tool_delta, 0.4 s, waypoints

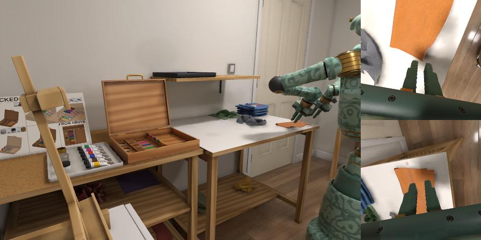R 931 325 1511, -24 88 42, 44 48 -76, 16. L 747 334 1409, -24 88 41, 45 47 -76, 14. Base. Camera 397, 0 23 97, 100 0 0

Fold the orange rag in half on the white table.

R500499496493499500501 L500498496493500500500 B500500500
